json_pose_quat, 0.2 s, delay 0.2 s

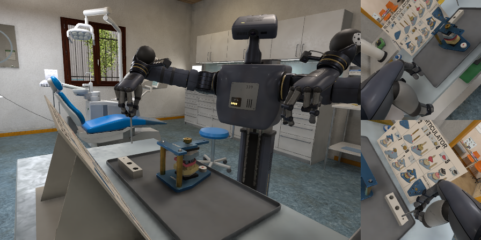R 558 -203 200, 0 0 -100, 97 25 0, 5, tips 15 36 124, 24 54 126, 6 59 125, -10 42 56, -22 42 51. L 389 279 227, 0 0 -100, -87 50 0, 68, tips 15 -5 125, 24 -88 125, 6 -88 126, -10 -40 66, -22 -39 59. Camera 1031 389 330, -76 -61 -20, -63 77 3
{"right": {"position": [0.558, -0.203, 0.200], "rotation": [0.002, 0.614, 0.790, 0.000], "gripper": 0.005, "thumb": [0.015, 0.036, 0.124], "index": [0.024, 0.054, 0.126], "middle": [0.006, 0.059, 0.125], "ring": [-0.010, 0.042, 0.056], "little": [-0.022, 0.042, 0.051]}, "left": {"position": [0.389, 0.279, 0.227], "rotation": [0.001, -0.501, 0.866, 0.003], "gripper": 0.068, "thumb": [0.015, -0.005, 0.125], "index": [0.024, -0.088, 0.125], "middle": [0.006, -0.088, 0.126], "ring": [-0.010, -0.040, 0.066], "little": [-0.022, -0.039, 0.059]}}

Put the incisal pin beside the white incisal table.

{"right": {"position": [0.520, -0.133, 0.252], "rotation": [0.002, 0.613, 0.790, -0.001], "gripper": 0.000, "thumb": [0.016, 0.047, 0.121], "index": [0.022, 0.048, 0.123], "middle": [0.005, 0.053, 0.122], "ring": [-0.011, 0.043, 0.056]}, "left": {"middle": [0.006, -0.089, 0.126], "little": [-0.021, -0.039, 0.059]}}
